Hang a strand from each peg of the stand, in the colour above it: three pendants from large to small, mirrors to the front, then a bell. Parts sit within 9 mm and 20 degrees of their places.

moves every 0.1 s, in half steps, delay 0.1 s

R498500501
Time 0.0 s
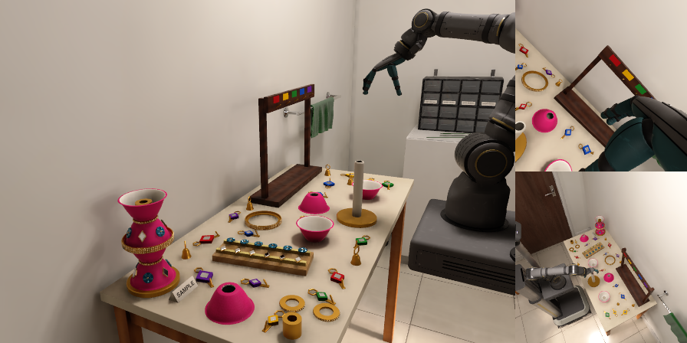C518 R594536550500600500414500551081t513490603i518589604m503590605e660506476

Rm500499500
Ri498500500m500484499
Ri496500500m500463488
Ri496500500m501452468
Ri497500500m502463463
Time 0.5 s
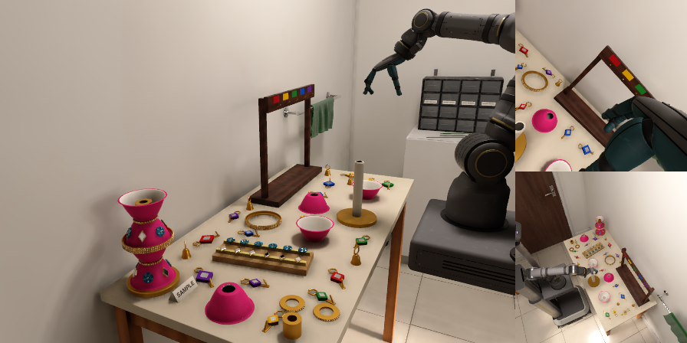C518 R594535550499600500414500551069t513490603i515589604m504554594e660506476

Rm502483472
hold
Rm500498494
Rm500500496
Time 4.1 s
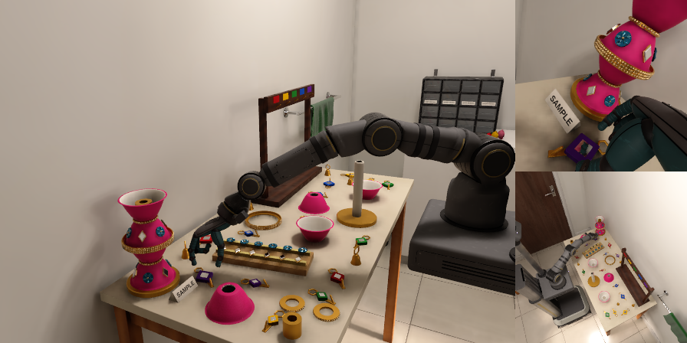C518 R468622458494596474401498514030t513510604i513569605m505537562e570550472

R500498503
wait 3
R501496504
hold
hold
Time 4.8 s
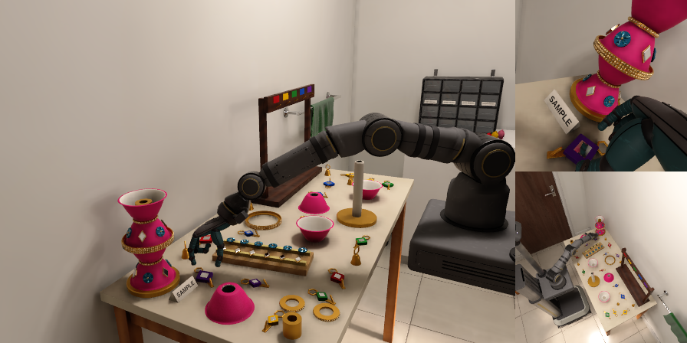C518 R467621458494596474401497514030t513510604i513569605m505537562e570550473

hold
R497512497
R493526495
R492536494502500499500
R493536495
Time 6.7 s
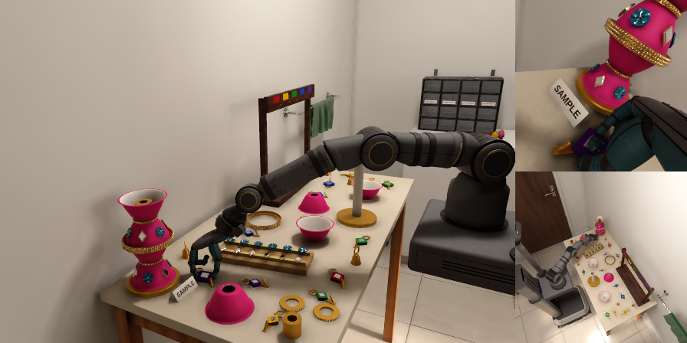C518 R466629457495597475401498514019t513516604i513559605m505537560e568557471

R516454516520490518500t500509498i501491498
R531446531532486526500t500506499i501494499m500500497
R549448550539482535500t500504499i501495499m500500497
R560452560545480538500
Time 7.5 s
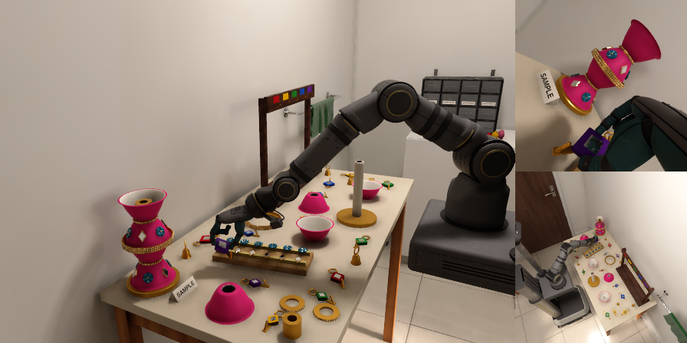C518 R480614474461591510408462488020t513516604i513559605m505537555e581527478

R588458594532484536500t501510499
R586460592528486531500t501510499i501490498m500501498
R560472567519492520500t501511498i502489497
R529486536
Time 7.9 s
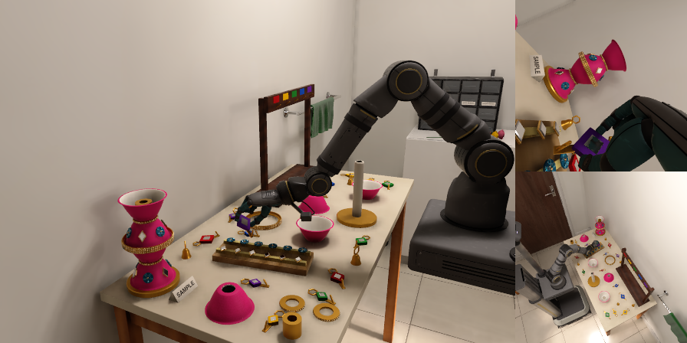C518 R492607488443579521418449473019t513517604i512560606m505538554e587520484

hold
R500500503t501507499i501493499
R501500502t500504499i500496499m500500501
Rm500499502 B500499500
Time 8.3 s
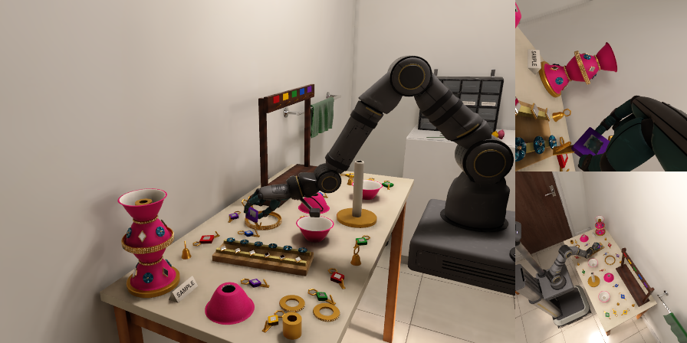C518 R496605492440576524421447469019t513517604i513559605m505538553e589519485

B503493501
Rm500499502 B509482503
B516468505
B521456506
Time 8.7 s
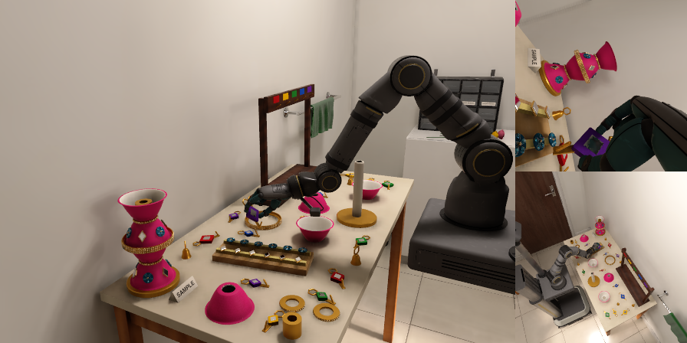C518 R496605496440576524421447469020t513516604i513560605m505537555e590519492

B525448507
R500500503 B527444508
B527443508
B526446508
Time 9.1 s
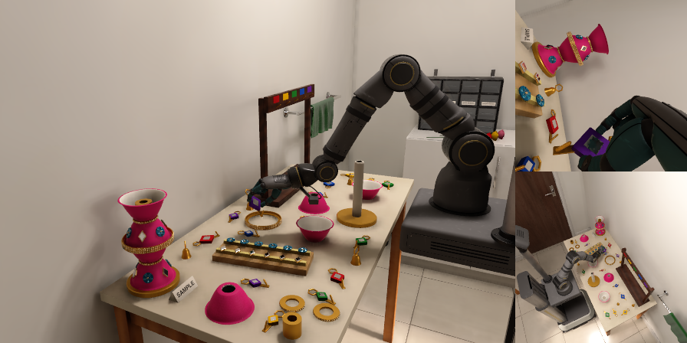C518 R498606517439576522422447468020t513516604i513560605m505537556e591519515

B523453507
B518463505
B512475503
B506488502
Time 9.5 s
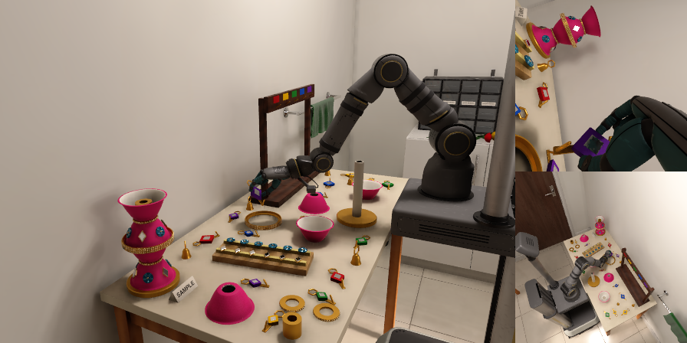C518 R498606535439576521422447466020t513516604i513560605m505537556e592519532

hold
hold
hold
hold
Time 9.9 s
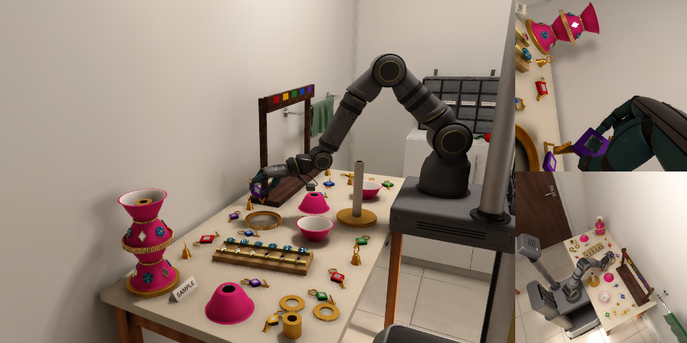C518 R498606536439576521422447466020t513516604i513560605m505537556e592519533

R522498523500490500500
R545494546501482502500
R571486582500474503500
R585478606501472504500t501507499i501494499
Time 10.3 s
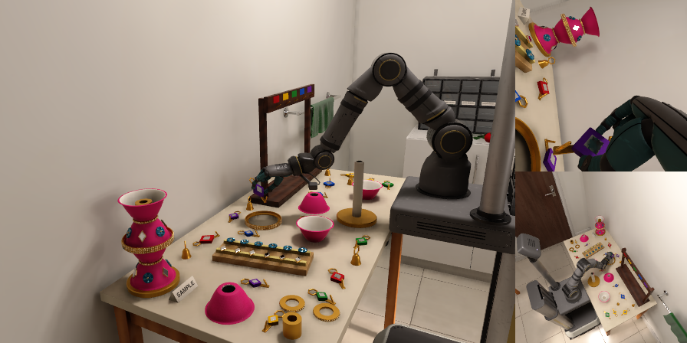C518 R503605540437576517425447461020t513516604i513560605m505537556e595517538

R590470623500472507500t501508499i501493499
R588464631502474509500t501509499i501492499m500501499
R582460633502478513500t501510499i501491499m500501498
R578456634506482518500i501490498
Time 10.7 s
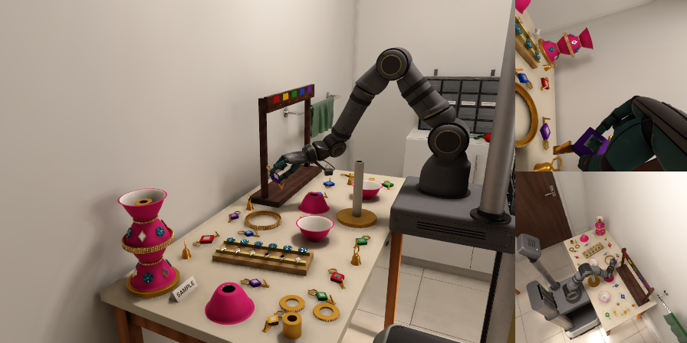C518 R516600558432573508434444450019t513516604i513560605m505537556e601515546

R574452632507488522500t501511498i501489497m500500498
R570448630509492526500
R566444628510498527500
R563442628513502528500
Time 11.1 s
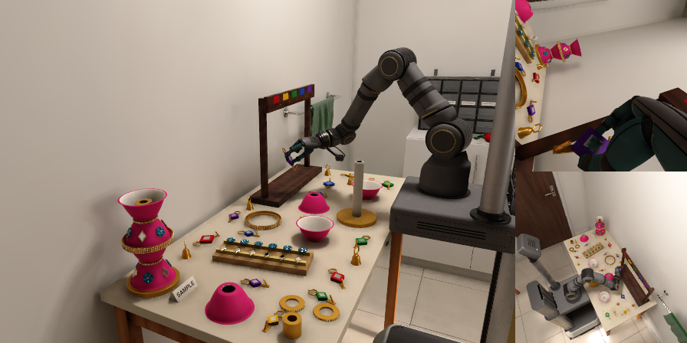C518 R529592581423564505445439442019t513517604i513559605m505538553e606516555

R561440624513504528500
R558438621512506526500
R557436620512508526500
R557434617514510525500
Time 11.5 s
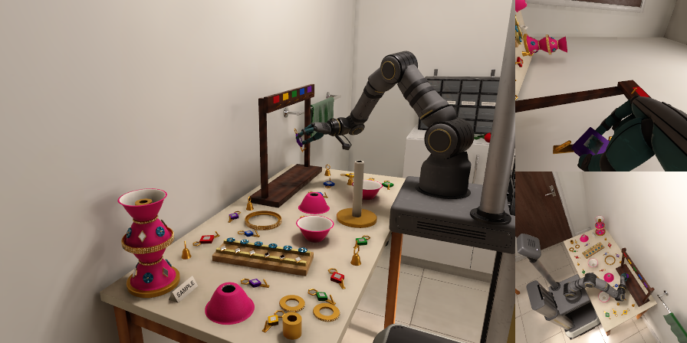C518 R540581603414550510455436438019t513517604i513559605m505537553e610520563

R556432615515510526500
R557428612515512526500t500509498i501491498
R557428610515512526500t500510498i501490498
R555428604515512526500t500511498
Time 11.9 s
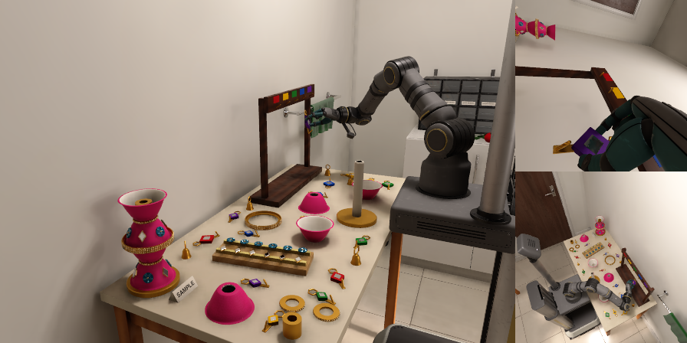C518 R551567627408533520462435435019t513516604i513559605m505537553e616525573

R546440591514510522500
R531454572510508517500
R515474544506506511500
hold
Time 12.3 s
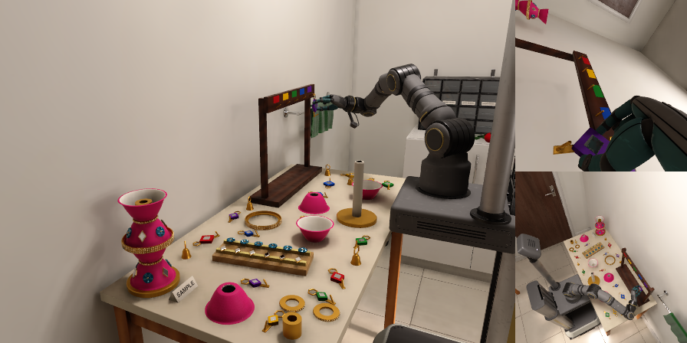C518 R558557641406521527466435432019t513517604i512559605m505537553e619530578

Rt500509498i501491498
R500500500t500506499i501494499
Rt500504499i501495499m500500501
Rm500500502
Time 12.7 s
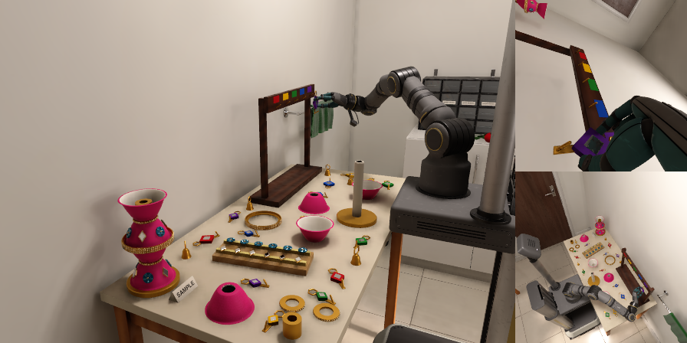C518 R559555644406518528467435431020t513516604i512559605m505537553e620532579

hold
R497500500t500506500i501496500m500500502
R496502498
hold
hold
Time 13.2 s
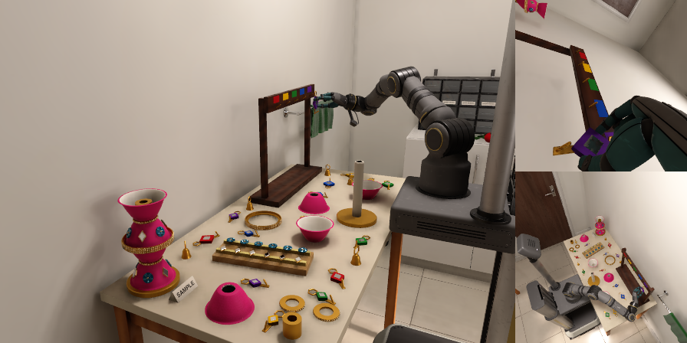C518 R559555643406518528467435431020t513516605i513560606m505537555e620532579

hold
R496496495500500503500
R494494492
R489496496
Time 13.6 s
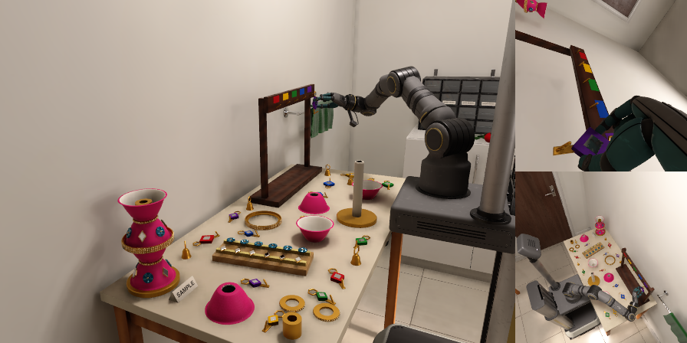C518 R558555643406517528467435432020t513516605i513560606m505537556e620531578

R487500502
R482508509
R477512512
R480516510
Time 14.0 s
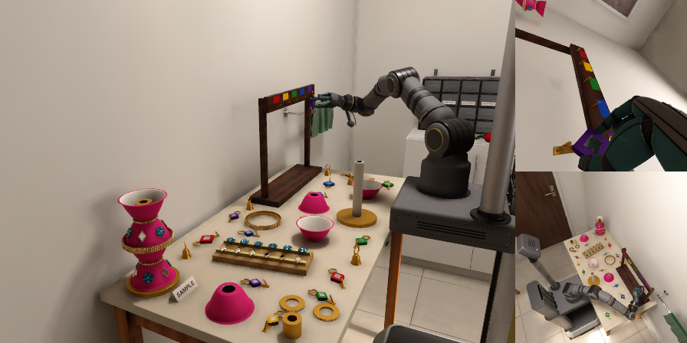C518 R556556643406517528468435432020t513516605i513560606m505537556e619532579

R488512507
R494508502
hold
hold
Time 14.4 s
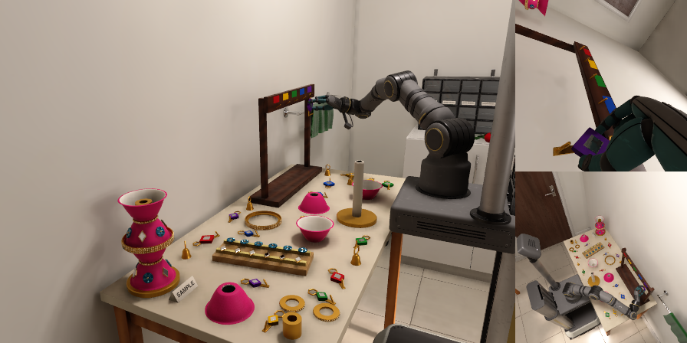C518 R554558645406517528468435432020t513516605i513560606m505537556e618535580

hold
R500500500t501503499i500496499
R500502500t500501500i500499500
Rt500499500i500501500
R502500499500502500500t500499500i500502500
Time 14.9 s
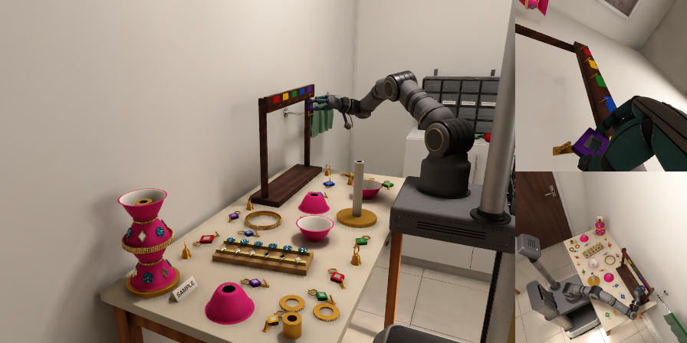C518 R554558645406517528468435432021t513516605i513561606m505537556e618535580

R511498492498506501500t500498500i500502500
R525500486494514502500t500498500i500503500
R543516488487526502500t500495500i500506500m500500501
R555536496480538503500t500499500i500503500m500499504
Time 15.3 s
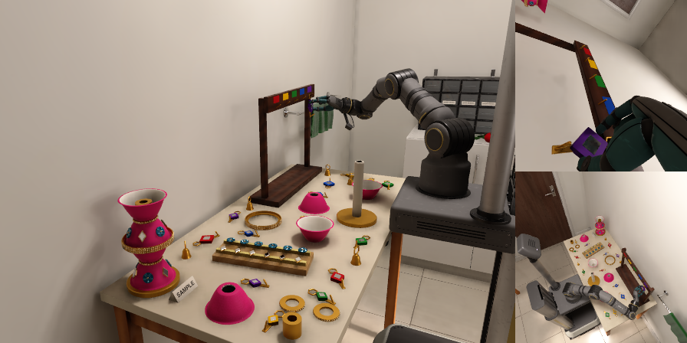C518 R556558644407517531466434434023t513514605i513563606m505537556e618532579

R554562512468552504500t500497500i500504500m500500504
R545578524458562507500m500500504
R536590531448568507500m500500503
R531594532442566506500
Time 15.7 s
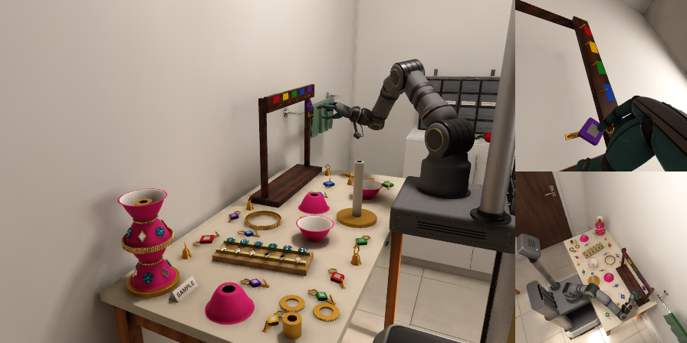C518 R566569646421523557451421464029t513511605i513568606m505537560e621525574

R530596527436562505500m500500502
R529596526432558503500m500500501
R531596522429552498500
R533594518425548494500
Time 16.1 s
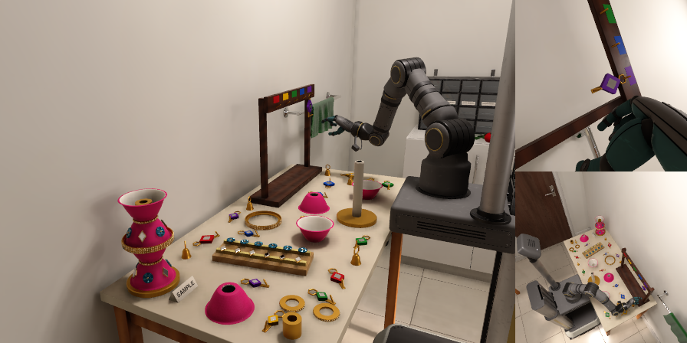C518 R572587652444546569449415516030t513510605i513568606m505537562e620523572

R536592511423542488500
R540590503422538483500
R547588490422534476500
R552580476423530470500
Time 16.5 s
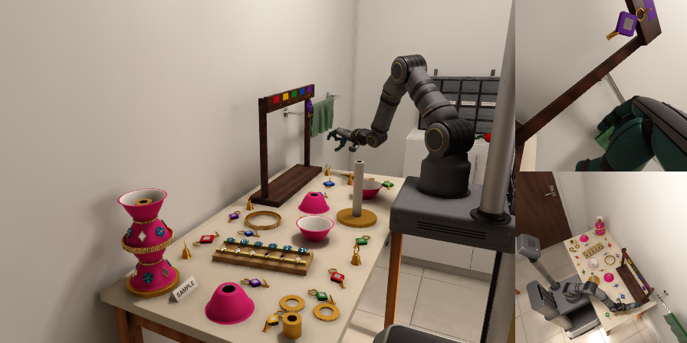C518 R578603653462575555454433559030t513510605i513568606m505537562e620521570

R559564458428528467500
R560550447435524464500
R555538446446520465500
R541530454458514471500
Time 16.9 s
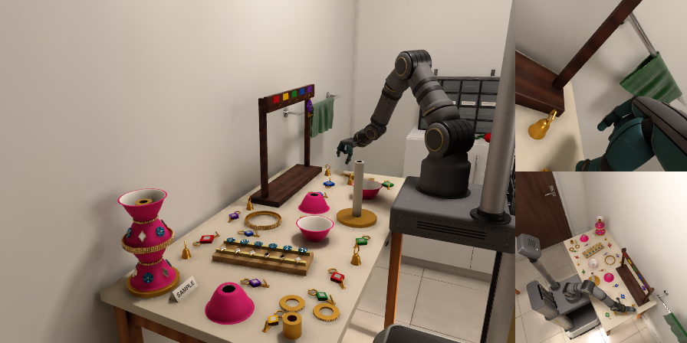C518 R590617645487598517459480589030t513510605i513568606m505537562e623516566

R524518472476510481500
R510508487488504491500
hold
hold
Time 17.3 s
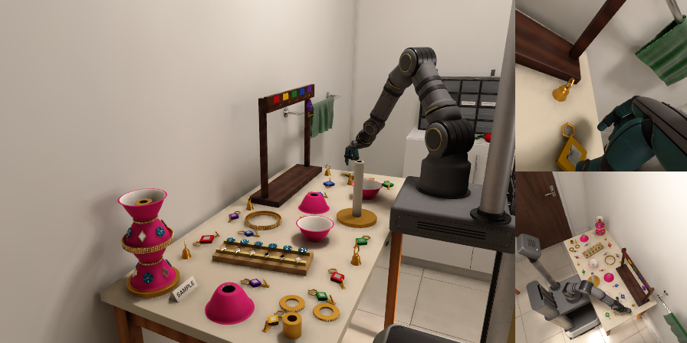C518 R595620640498600503463497593030t513510605i513568606m505537562e624516566

hold
R498518497
R498534494500500497500
R500546493
